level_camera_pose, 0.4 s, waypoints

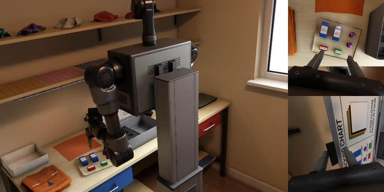R -236 639 1801, -53 68 51, 49 73 -47, 47. L -328 813 1374, -11 98 17, 84 0 54, 70. Base. Camera 1746, -3 36 93, 100 7 0
R441660700447568551549573453047 L418703593489598517584500554070 B500500500

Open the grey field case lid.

R441660700447568551549573453046
